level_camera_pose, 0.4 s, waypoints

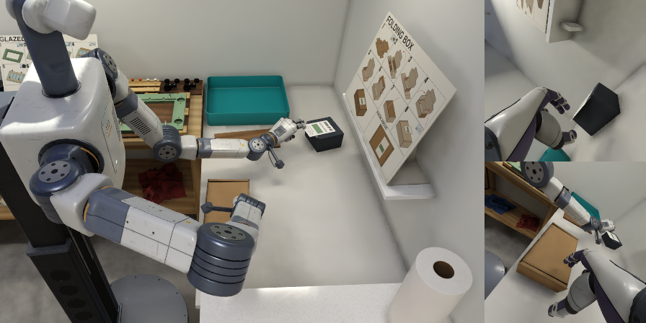R -7 935 722, -9 100 1, 5 -1 100, 88, tips 15 -4 124, 24 98 126, 7 98 126, -10 40 66, -22 39 59. L 225 968 1208, 51 54 66, -58 79 -19, 41, tips 15 -18 125, 24 -75 125, 6 -75 125, -10 -40 66, -21 -39 60. Base. Camera 1854, 1 68 73, 100 -1 0
R498734431491600501505499600088t500500500i500500500m500500500r500500500l500500500 L556742552551554566442579481041t500500500i500500500m500500500r500500500l500500500 B500500500

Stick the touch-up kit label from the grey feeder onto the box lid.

R498734430491600501505499600061t500514500i500487500m500486500l500500499 L563742555551555566441579480028t500493500i500507500m500507500l501500500 B500499500
